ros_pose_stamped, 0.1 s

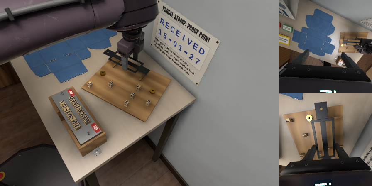R 584 -141 97, 1 0 -100, 99 13 1, 65. L 571 154 395, 0 0 -100, 9 -100 0, 110. Base. Camera 145 -501 635, 51 34 -79, 64 -76 8
right_pose: {position: {x: 0.5841, y: -0.1409, z: 0.0965}, orientation: {x: 0.658, y: 0.753, z: 0.002, w: 0.004}}
right_gripper: {position: 0.0651}
left_pose: {position: {x: 0.5713, y: 0.1540, z: 0.3955}, orientation: {x: -0.999, y: -0.044, z: 0.002, w: 0.001}}
left_gripper: {position: 0.1100}
base: {forward: 0.0000, left: 0.0000, turn_left: 0.000}

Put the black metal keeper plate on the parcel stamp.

right_pose: {position: {x: 0.5303, y: -0.1483, z: 0.1113}, orientation: {x: 0.681, y: 0.732, z: 0.001, w: -0.001}}
right_gripper: {position: 0.0556}
left_pose: {position: {x: 0.5710, y: 0.1534, z: 0.3958}, orientation: {x: -0.999, y: -0.045, z: 0.002, w: 0.001}}
base: {forward: 0.0001, left: 0.0000, turn_left: 0.000}
